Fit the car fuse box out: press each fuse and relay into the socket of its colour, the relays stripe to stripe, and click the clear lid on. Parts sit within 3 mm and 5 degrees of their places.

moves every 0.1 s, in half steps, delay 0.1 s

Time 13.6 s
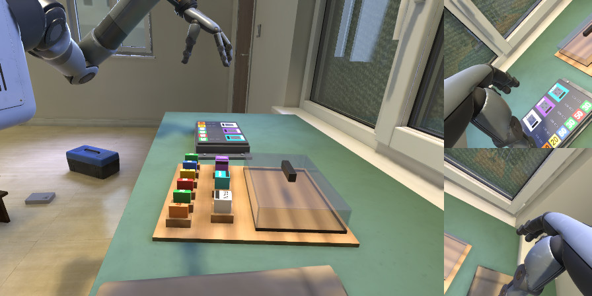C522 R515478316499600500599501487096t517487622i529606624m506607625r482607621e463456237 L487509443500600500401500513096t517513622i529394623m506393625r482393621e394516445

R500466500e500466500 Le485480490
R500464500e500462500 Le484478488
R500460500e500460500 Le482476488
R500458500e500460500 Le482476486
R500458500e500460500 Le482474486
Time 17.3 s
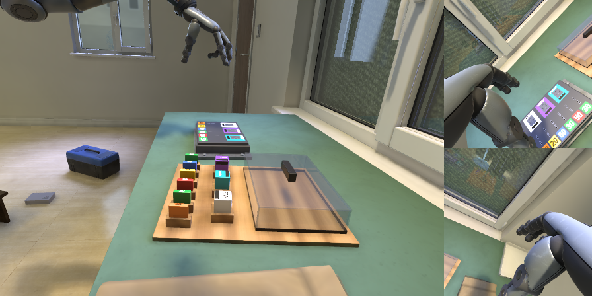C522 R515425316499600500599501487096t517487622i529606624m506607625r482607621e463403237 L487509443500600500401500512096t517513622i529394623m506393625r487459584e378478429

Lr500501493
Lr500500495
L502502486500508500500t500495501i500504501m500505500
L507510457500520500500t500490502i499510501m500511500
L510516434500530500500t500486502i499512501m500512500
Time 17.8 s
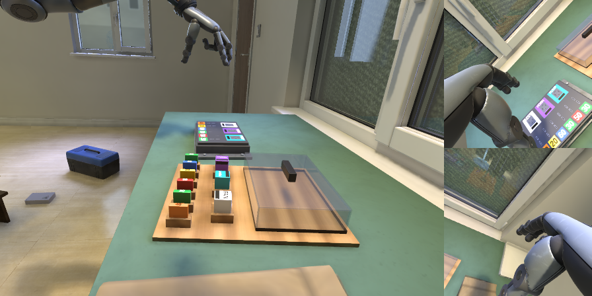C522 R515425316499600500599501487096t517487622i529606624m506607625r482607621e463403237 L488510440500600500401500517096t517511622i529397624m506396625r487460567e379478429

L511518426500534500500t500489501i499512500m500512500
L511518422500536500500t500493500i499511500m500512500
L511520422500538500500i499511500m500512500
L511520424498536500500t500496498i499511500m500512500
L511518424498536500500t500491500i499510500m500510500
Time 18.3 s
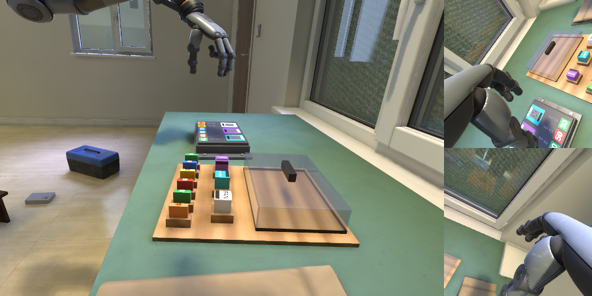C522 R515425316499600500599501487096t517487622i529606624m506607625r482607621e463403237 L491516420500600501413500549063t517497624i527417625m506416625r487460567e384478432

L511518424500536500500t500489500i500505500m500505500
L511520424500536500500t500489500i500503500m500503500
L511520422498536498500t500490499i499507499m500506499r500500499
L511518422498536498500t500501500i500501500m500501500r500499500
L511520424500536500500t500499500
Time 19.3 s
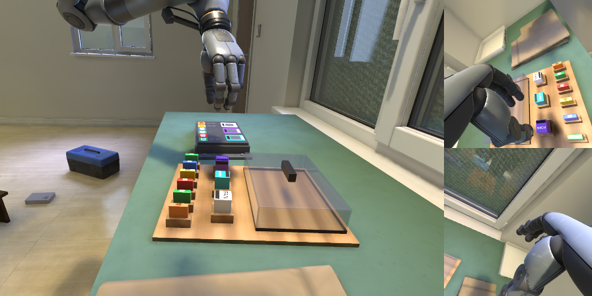C522 R515425316499600500599501487096t517487622i529606624m506607625r482607621e463403237 L499527377500600501465499594040t517482624i526425625m506425625r487460567e414483436

L512526428498536500500
L512532430500536498500e562524466
L509536443500532498500
L504538467500520500500
L501532490498508500500
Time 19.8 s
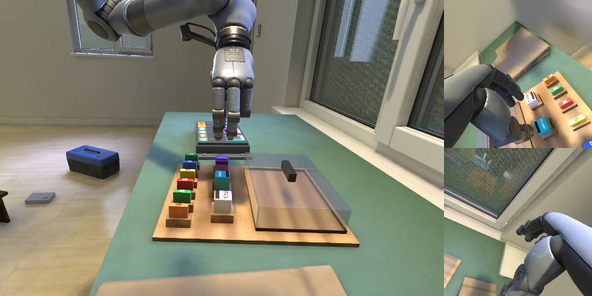C522 R515425316499600500599501487096t517487622i529606624m506607625r482607621e463402237 L502536359500600501497499600040t517482624i526425625m506425625r487460567e429488429

L498516498498502498500
hold
L500498500500500500500
hold
L500500500
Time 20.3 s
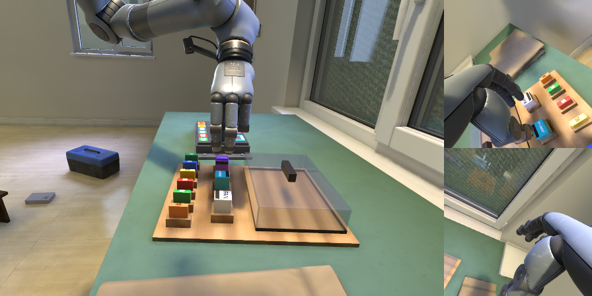C522 R515425316499600500599501487096t517487622i529606624m506607625r482607621e463402237 L502539359500600500499500600040t517482624i526425625m506425625r487460567e429488429

L500512504
L501534508
L501550510
L503556512500498500500
L503552510
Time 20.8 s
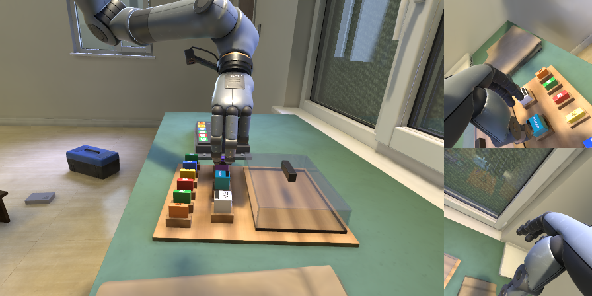C522 R515425316499600500599501487096t517487622i529606624m506607625r482607621e463402237 L502549361500600500498500600040t517482624i526425625m506425625r487460567e428490427

L500544504
L500534500
L500524500
L498516500
hold
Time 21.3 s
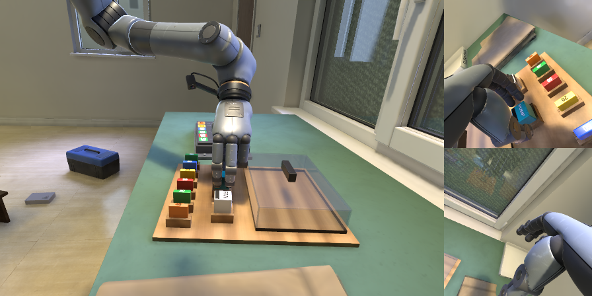C522 R515425316499600500599501487096t517487622i529606624m506607625r482607621e463402237 L502558361500600500498500600040t517482624i526425625m506425625r487460567e428492425

hold
hold
Lt500495500i499506500m500505500
hold
Lt500495500i499506500m500505500
Lt500496500i499506500m500505500
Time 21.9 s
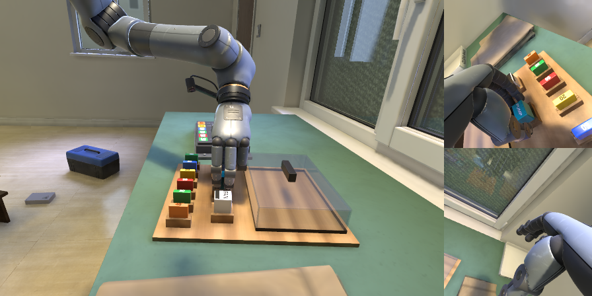C522 R515425316499600500599501487096t517487622i529606624m506607625r482607621e463402237 L502558361500600500498500600030t517477624i526431625m506430625r487460567e428492425

Lt500496500i499506500m500505500
Lt500496500i499506500m500505500
Lt500501500i500501500m500505500
Lt501482495i499510497m500508497r500500499
Lt504461484i498520492m500516492r500500497
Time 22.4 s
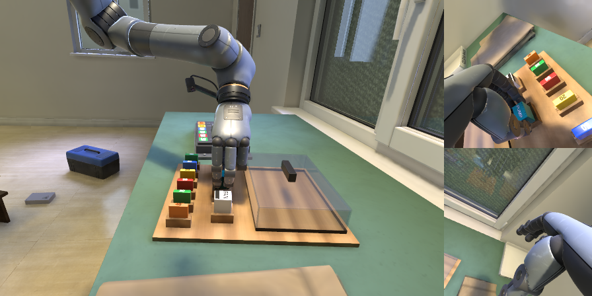C522 R515425316499600500599501487096t517487622i529606624m506607625r482607621e463402237 L502558361500600500498500600025t517477624i525435625m506435625r487460567e428492425

Lt507447470i498528487m500523486
Lt508449471m500523487r500500497
Lt509449471i498529487m500525487r500500497
Lr500500497
Lr500500497
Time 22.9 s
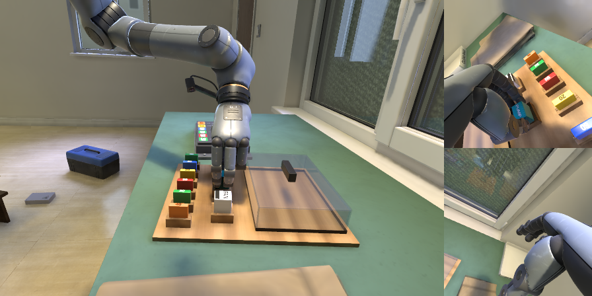C522 R515425316499600500599501487096t517487622i529606624m506607625r482607621e463402237 L502558361500600500498500600021t515473623i525436625m506435624r487460562e428492425

hold
L502488500m500526486r500499497
L502466500500498500500
L500454500500490500500
L500458500500476500500r500499499
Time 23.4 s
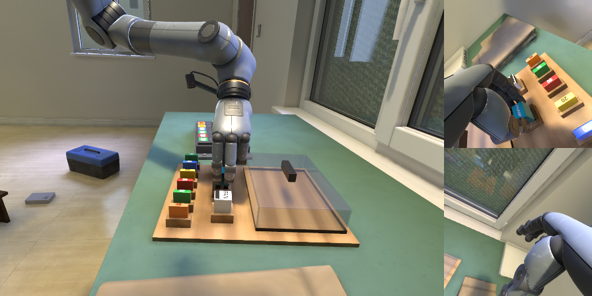C522 R515425316499600500599501487096t517487622i529606624m506607625r482607621e463402237 L503553361500600500496500600021t515473623i525436625m506435624r487459558e427490427

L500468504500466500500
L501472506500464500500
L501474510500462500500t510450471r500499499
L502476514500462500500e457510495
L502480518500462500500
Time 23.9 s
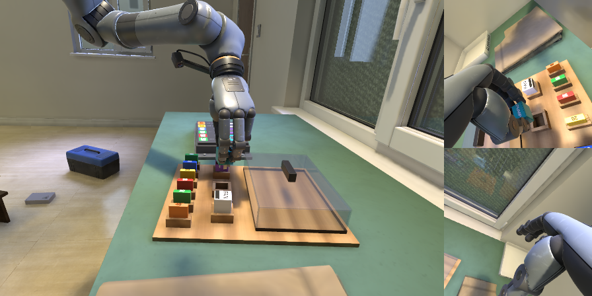C522 R515425316499600500599501487096t517487622i529606624m506607625r482607621e463403237 L503545363500600500464500593021t516473623i525436625m506435624r486458557e417491428

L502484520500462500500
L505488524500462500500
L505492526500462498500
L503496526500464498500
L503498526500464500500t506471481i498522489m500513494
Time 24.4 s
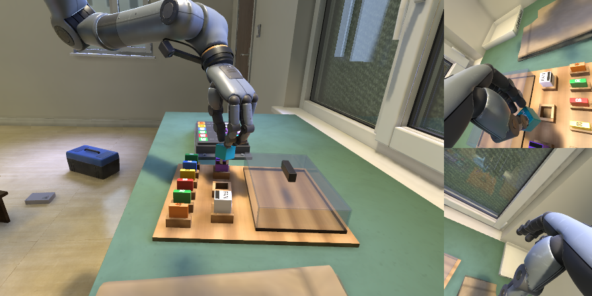C522 R515425316499600500599501487096t517487622i529606624m506607625r482607621e463403237 L504541370500600500433500574000t518450616i524445622m506453616r486457556e407494424

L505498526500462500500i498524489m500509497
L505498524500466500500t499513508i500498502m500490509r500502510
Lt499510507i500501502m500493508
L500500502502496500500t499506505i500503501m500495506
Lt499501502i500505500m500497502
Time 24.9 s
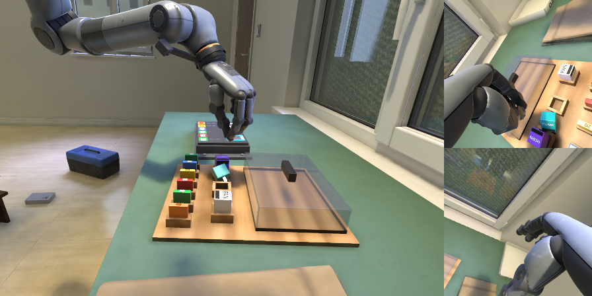C522 R515425316499600500599501487096t517487622i529606624m506607625r482607621e463403237 L504541375500600500416500554000t517459623i524445625m506448624r487460566e401496420

Lt502479491i499512495m500510495r500500499
L498500500498498500500t504470485i499516492m500514492r500500498
L494498497494490501500t503483491i500506496m500505496
L489496491488482499500t500509500i501489500m500486501r500500501
L489498491484476498500t500526502i502479501m500476502r500500502
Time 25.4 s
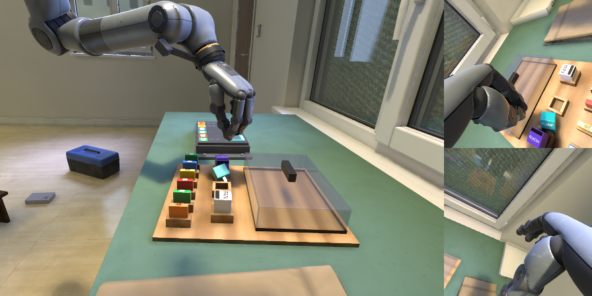C522 R515425316499600500599501487096t517487622i529606624m506607625r482607621e463403237 L504541375500600497413502549000t517454621i524445624m506450623r487459564e398497417

L489502493482474498500t499528502i502480501m500477502
L493506495482474498500i501488500
L496510498481474496500t500508500
L496512500483474496500t500502500
L496512498483474496500
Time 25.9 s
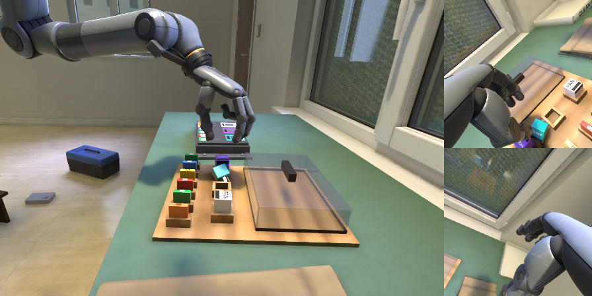C522 R515425316499600500599501487096t517487622i529606624m506607625r482607621e463403237 L501542373506598480404511525041t516482623i526425625m506425625r487459566e388500406

L496512498483474494500i500501500
L496514500483472492500
L498514502483472492500e468498453
L498514502485474492500e472494467
L496516500487474489500e474494467
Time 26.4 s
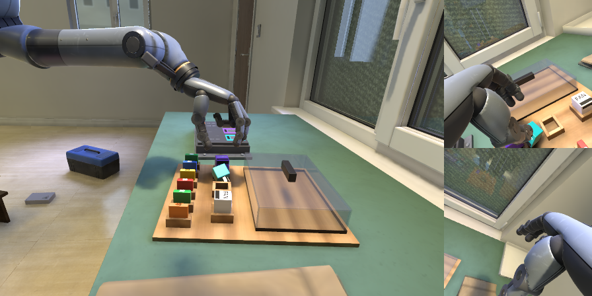C522 R515425316499600500599501487096t517487622i529606624m506607625r482607621e463402237 L501546372519593468402519498040t516482623i526425625m506425625r487459566e379499394

L498518500487476489500e475496463
L498522500489482491500e487498473
L498524500493488495500e495498489
L500516498
hold
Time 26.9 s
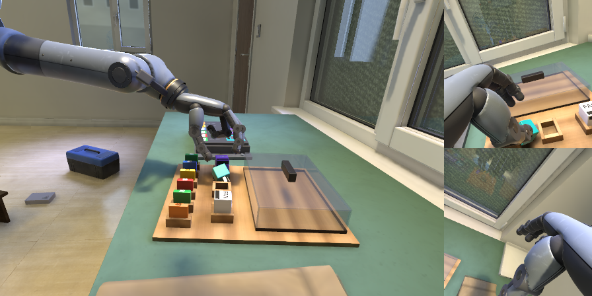C522 R515425316499600500599501487096t517487622i529606624m506607625r482607621e463402237 L501552372531588464406525479040t516482623i526425625m506425625r487459566e376499388

hold
L500500500
L500504500
L496522500e501500510
L494540503e504500516
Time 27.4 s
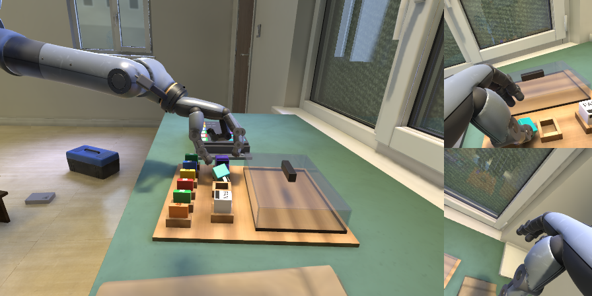C522 R515425316499600500599501487096t517487622i529606624m506607625r482607621e463403237 L500554372531588464406525479040t516482623i526425625m506425625r487459566e376499389

L496542502e507502507
L498534500
L498520500
hold
hold
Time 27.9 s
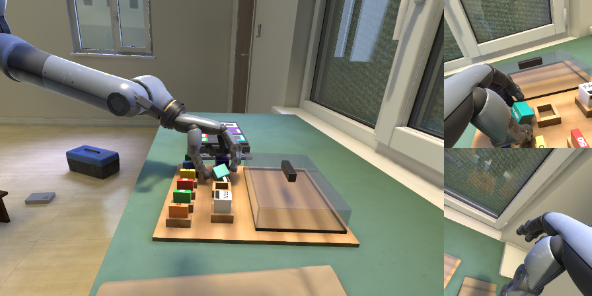C522 R515425316499600500599501487096t517487622i529606624m506607625r482607621e463402237 L500561373532588464406525479040t516482623i526425625m506425625r487459566e377499390

hold
L500502500t500499500i500502500m500502500
Lt500495500i499506500m500505500
Lm500505500
Lt500496500i499506500m500505500
Lt500497500i499506500m500505500
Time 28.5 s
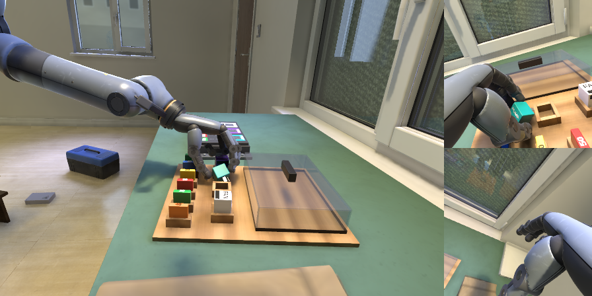C522 R515425316499600500599501487096t517487622i529606624m506607625r482607621e463402237 L500561373532588464406525479031t517478623i526431625m506429625r487459566e377499389

Lt500497500i500501500m500505500
Lt500501500m500505500
Lm500505500
Lt501500500i500503499m500501500
Lt502482496i499511497m500507496r500500499
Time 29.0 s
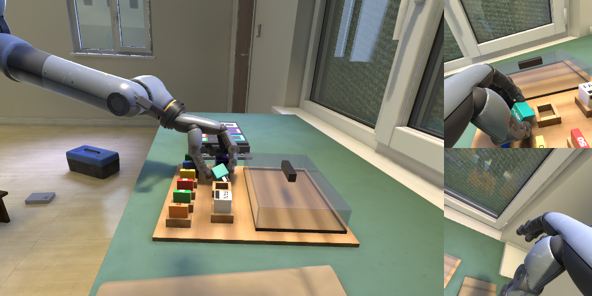C522 R515425316499600500599501487096t517487622i529606624m506607625r482607621e463402237 L500561373532588464406525479028t517478623i525432625m506436625r487459566e377499389

Lt504463487i498520494m500516492r500500497
Lt507449473i498528488m500524486
Lt506454478i498525490m500522489r500500497
Lt506462483i498522492m500519491r500500497
Lt506463484i498521492
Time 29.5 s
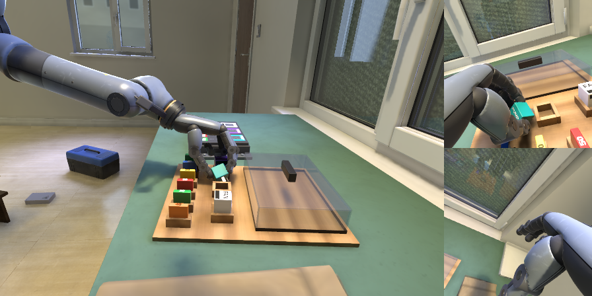C522 R515425316499600500599501487096t517487622i529606624m506607625r482607621e463402237 L500561373531588464406525479022t516473623i525434625m506436624r487459562e377499390

Lt506465485i498520492m500518491r500500497
hold
Lr500499497
L500498500
L500494500
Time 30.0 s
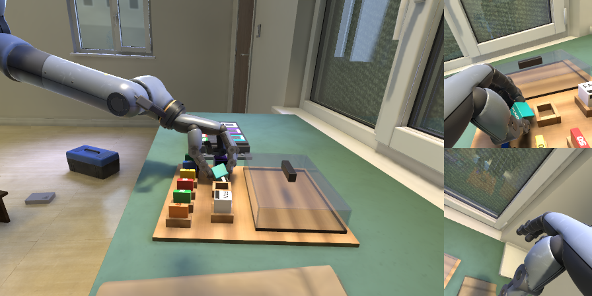C522 R515425316499600500599501487096t517487622i529606624m506607625r482607621e463402237 L500561373531588464406525479022t516474623i525434624m506436624r487459558e377499390

L500488498i498520493r500499499
L500482498
L500476496
L499474494
L501470490e494498501
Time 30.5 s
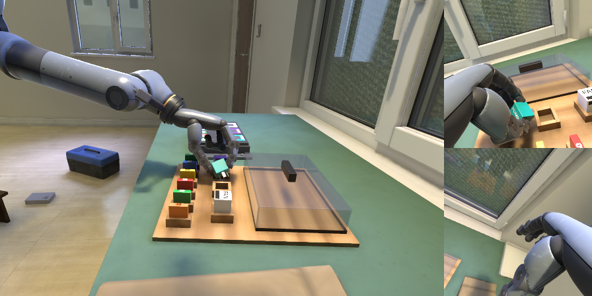C522 R515425316499600500599501487096t517487622i529606624m506607625r482607621e463402237 L500556372531588464406525479022t516474623i525434625m506436624r486457557e376499389

L500470486e497496508
L501480488e497496508
hold
L500498500
hold
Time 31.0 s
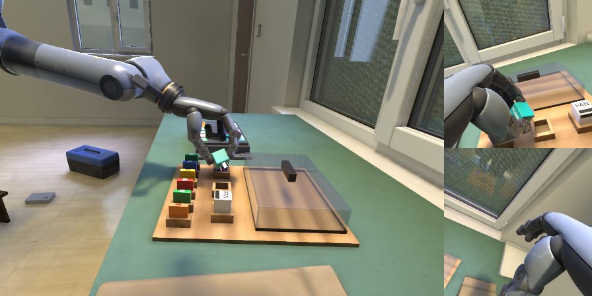C522 R515425316499600500599501487096t517487622i529606624m506607625r482607621e463402237 L500552370531588464406525479022t516474623i525434625m506436624r486457557e375498391

L500500500
L501498494509502505500e509504507
L504496485522506514500e522510516
L506496481528508519500t507463484i498522492m500519491e533514524
L506496483528508519500e539514522
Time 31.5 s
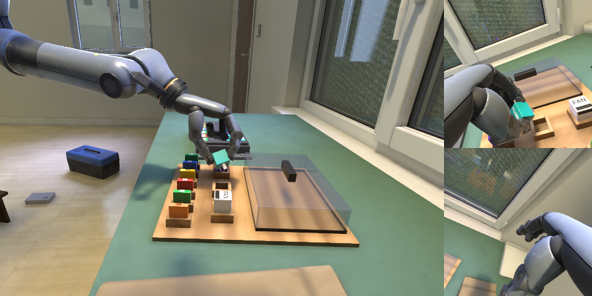C522 R515425316499600500599501487096t517487622i529606624m506607625r482607621e463403237 L500551367522594475403519485022t516474623i525434625m506436624r486457557e379500394

L504496485528508519500t507458480i498525490m500521489
L504498485530508519500t507457479m500522489r500500499
L504500485530508517500t506463484i498522492m500519491e547516508
L502502486530508517500t505465485i498521492m500518492e550514510
L503504488532508516500t506460482i498523491m500520490e548516500
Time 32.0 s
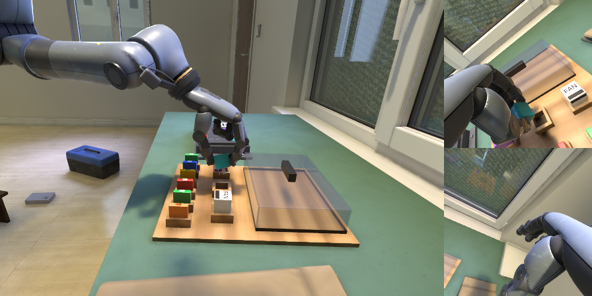C522 R515425316499600500599501487096t517487622i529606624m506607625r482607621e463402237 L501551364504600502400504496022t517474623i525434625m506436624r486457556e391504396

L504504485532508514500t507456477i498526489m500522488e549516490
L504504483530508515500t507455477m500523488
L504508485532508514500t506461482i498523491m500520490
L504510485532508512500t506466485i498521492m500518491
L504508483530508513500
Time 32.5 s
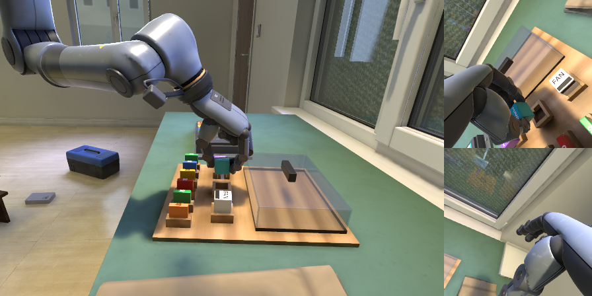C522 R515425316499600500599501487096t517487622i529606624m506607625r482607621e463403237 L502553362492594532400491503022t516473623i525434625m506436624r486457556e405508393

L501506488521506510500
L500502496508502503500
hold
hold
L500508500
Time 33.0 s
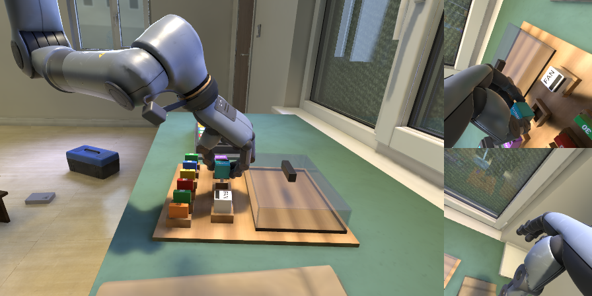C522 R515425316499600500599501487096t517487622i529606624m506607625r482607621e463403237 L502553360489591541401486504022t517474623i525434625m506436624r486457556e408509391

L500516500
L500518500498502500500
L500518502
L500516502
L500514500498500500500
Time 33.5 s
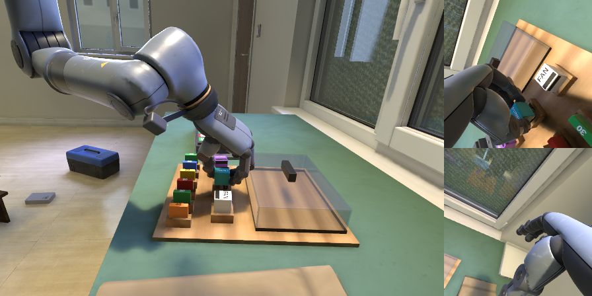C522 R515425316499600500599501487096t517487622i529606624m506607625r482607621e463403237 L502558361489591540401486505022t517474623i525434625m506436624r486457556e408508391

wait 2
Lm500517492
hold
Lt504473491i499516495m500513495
Lt501490498i500506499m500505499
Lt500501500i500499500m500499500
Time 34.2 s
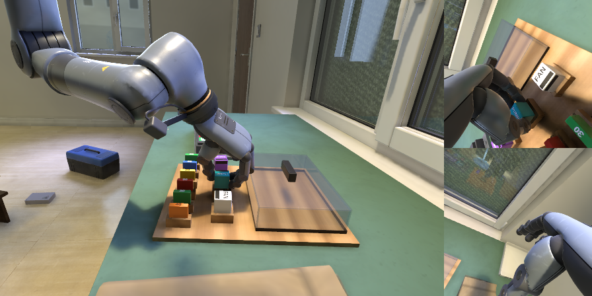C522 R515425316499600500599501487096t517487622i529606624m506607625r482607621e463403237 L502559361489591539401486505023t517475623i525434625m506436625r486457556e408508391

Lt500501500
Lt500501500i500498500m500498500
Lt500501500i500497500m500498500
Lt501504500i501493500m500494500r500501502
Li501491500m500493500r500501505
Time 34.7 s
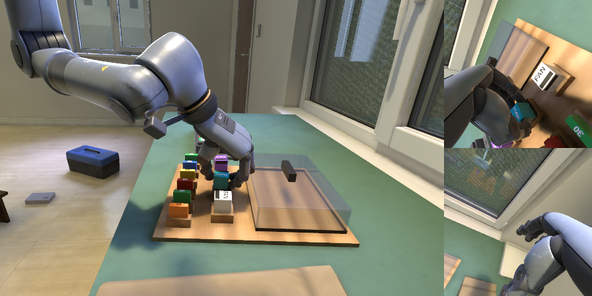C522 R515425316499600500599501487096t517487622i529606624m506607625r482607621e463403237 L502559361489591539401486505033t517479623i526429625m506431625r487458557e408508391

Li500495500r500503506
Lt500501500i500499500r500502506
Lt500499500i500501500m500498500r500501505
Li500501500m500498500r500499504
L500500500498500500500
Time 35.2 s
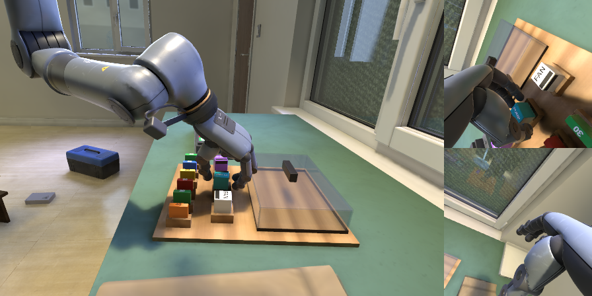C522 R515425316499600500599501487096t517487622i529606624m506607625r482607621e463403237 L502559361489591539401486505037t517480623i526426625m506427625r487460565e408508391

L500498502485496496500
L499498506473492491500m500499500
L497498508467490490500
L495498509465490490500m500501500
L497498506464490488500m500501500
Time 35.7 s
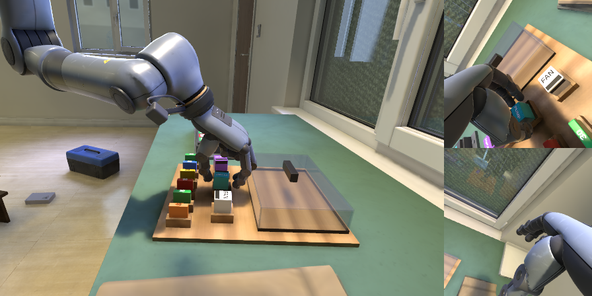C522 R515425316499600500599501487096t517487622i529606624m506607625r482607621e463403237 L502559361494599516400494501037t517480623i526426625m506426625r487459566e400507394

L497498506466492488500
L498498504479494492500
hold
hold
hold
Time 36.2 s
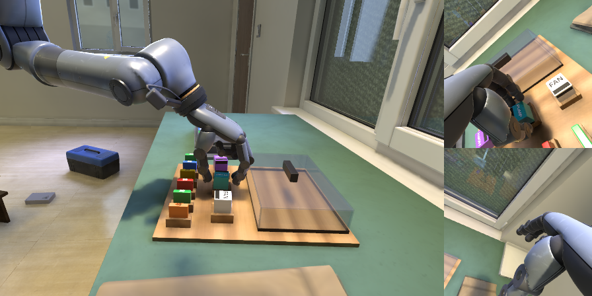C522 R515425316499600500599501487096t517487622i529606624m506607625r482607621e463403237 L502559361500600500400500497037t517480623i526426625m506427625r487459566e394505395

L498502500502510500500t500496500i500504500m500505500
L498502500500516500500
L498500500500512500500t499496500i500505500m500505500
Lt499497500i500505500m500505500
Lt500497500i500504500m500505500
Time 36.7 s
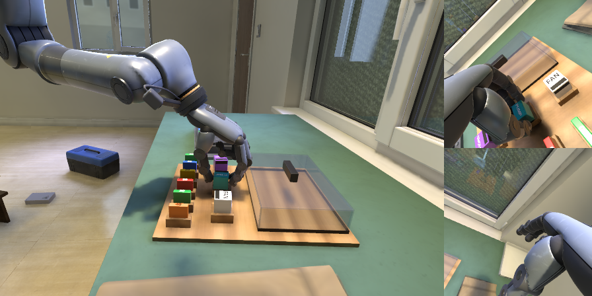C522 R515425316499600500599501487096t517487622i529606624m506607625r482607621e463403237 L501559362500600500400500505026t517475623i525432625m506433625r487459566e395505398

Lt500501500i500505500m500501500
L500496500t501489498i500505499m500505498
L500476500t503469489i499514495m500515493r500500498
L500456502500498500500t507453476i498523490m500523488r500500497
L500448504500484500500t508451472i498525489m500525487
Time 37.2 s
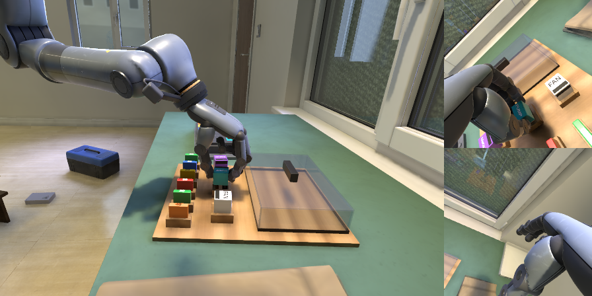C522 R515425316499600500599501487096t517487622i529606624m506607625r482607621e463403237 L501552362500600500400500503021t516472623i525435624m506435624r487459564e395505399

L501448508500470500500t508451472i498527488m500526486r500500497e497506472
L502454520500464500500m500527486r500500497e499506472
L506464530500464502500e506504485
L507476539500464502500r500500497e512502501
L509484545500464500500e512502501
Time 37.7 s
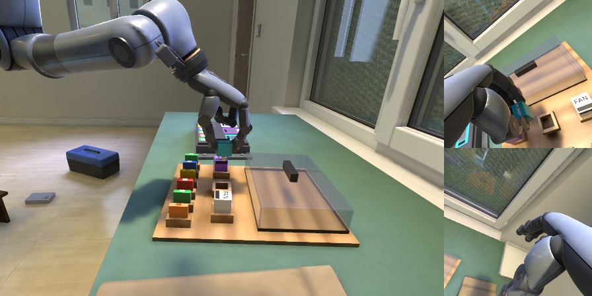C522 R515425316499600501599501487096t517487622i529606624m506607625r482607621e463402237 L502543368500600500404500472021t516472623i525435624m506434624r487459560e396506394

L510494549500464500500e513504505
L508498549500464500500r500499498e515502510
L508500547500464500500e515502504
L508500549500464500500e519502504
L508500549500466502500r500499499e522502512
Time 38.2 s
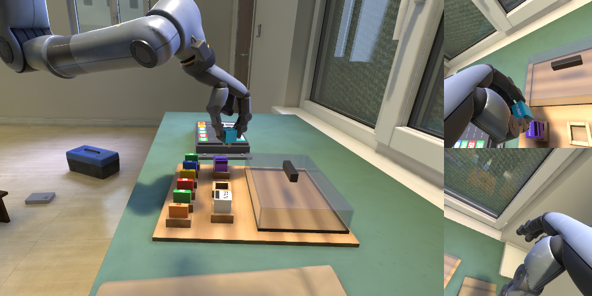C522 R515425316499600500599501487096t517487622i529606624m506607625r482607621e463403237 L504542381500600499419500441021t516472623i525435624m506434624r487458557e399506395

L510500549500464502500e523502503
L510500549500464500500e521504489
L508500549500464500500e518506486
L508500549502464500500e524504499
L510500547502464500500e530500513
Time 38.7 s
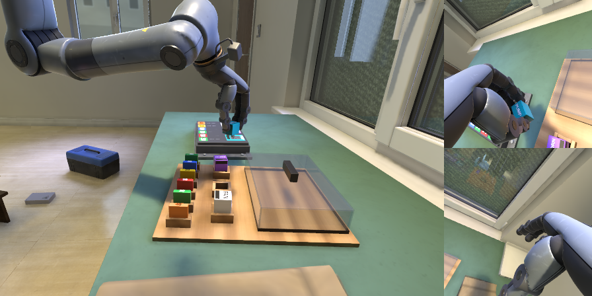C522 R515425316499600500599501487096t517487622i529606624m506607625r482607621e463403237 L506542395500600499444499417021t516472623i525435624m506434624r486457557e405507395

L510500549500464500500e531502506
L510500551500466500500
L508500549500466500500
L508498549500464500500
L508498549500464500500
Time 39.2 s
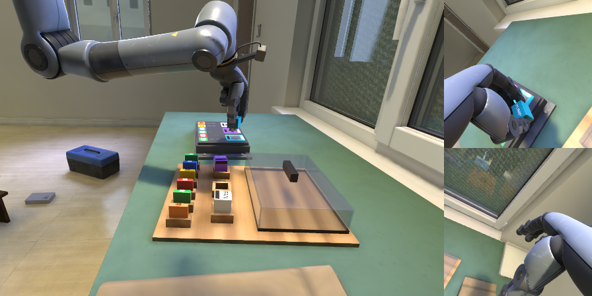C522 R515425316499600500599501487096t517487622i529606624m506607625r482607621e463403237 L509542409500600499476499403021t516472623i525435624m506434624r486457557e413508394

L510500549500464502500e537498506
L510502549500464502500e540496511
L508502549500466500500
L507508541500474500500
L506514530502484500500
